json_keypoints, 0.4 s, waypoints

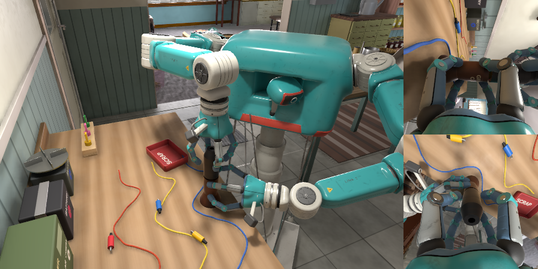R 521 -62 138, 1 0 -100, -79 -61 -1, 50, tips 0 -31 123, 32 0 123, 0 32 123, -31 0 123. L 521 -54 54, 11 -99 -7, 72 3 70, 44, tips 0 29 122, 28 0 123, 0 -28 123, -31 0 122. Base. Camera 991 122 521, -77 -35 -53, -42 91 1
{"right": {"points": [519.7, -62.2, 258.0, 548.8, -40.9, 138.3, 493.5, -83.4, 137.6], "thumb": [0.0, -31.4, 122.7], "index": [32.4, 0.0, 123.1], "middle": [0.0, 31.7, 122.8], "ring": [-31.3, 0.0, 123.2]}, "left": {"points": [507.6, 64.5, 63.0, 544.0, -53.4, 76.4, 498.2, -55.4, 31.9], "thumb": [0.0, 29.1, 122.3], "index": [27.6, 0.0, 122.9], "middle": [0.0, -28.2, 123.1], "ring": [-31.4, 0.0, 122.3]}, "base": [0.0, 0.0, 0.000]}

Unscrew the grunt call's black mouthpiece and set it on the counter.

{"right": {"points": [519.5, -63.3, 256.7, 549.3, -41.4, 137.1, 492.6, -85.1, 136.4], "thumb": [0.0, -32.5, 123.2], "index": [33.4, 0.0, 123.1], "middle": [0.0, 32.7, 122.8], "ring": [-32.0, 0.0, 123.4]}, "left": {"points": [507.4, 64.5, 62.7, 538.3, -53.7, 70.6, 503.5, -55.1, 36.6], "thumb": [1.0, -0.9, 106.3], "index": [-16.4, -7.0, 90.9], "middle": [6.0, 17.8, 86.1], "ring": [11.6, -9.0, 94.3]}}
